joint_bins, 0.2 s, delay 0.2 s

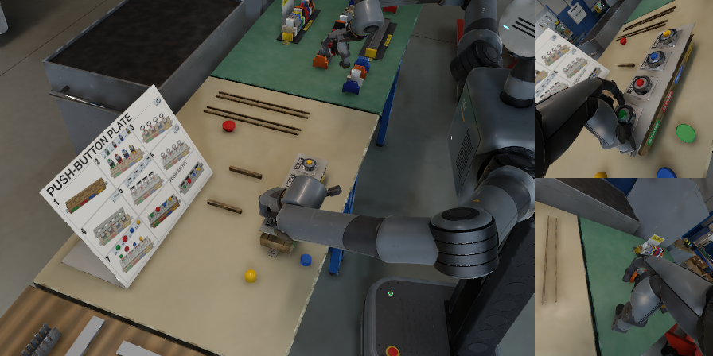R joints 116 121 -110 123 -113 83 -101, 440 -431 153, 1 -1 -100, 57 -82 1, 29, tips 17 15 108, 27 77 109, 6 44 75, -13 40 66. L joints 105 83 -122 106 -53 26 150, 539 170 64, 0 -1 -100, -69 73 -1, 25, tips 17 -17 107, 27 -75 109, 6 -44 74, -13 -40 67. Torso joints 615. Base. Camera 455 949 991, 10 -70 -71, -99 -14 0

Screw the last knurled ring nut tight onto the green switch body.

128 128 128 128 128 128 128 75 128 128 128 128 128 128 128 128 128 128 128 128 128 128 128 128 128 128 128 56 128 124 128 127 132 128 128 128 128 128 128 128 128 128 128 128
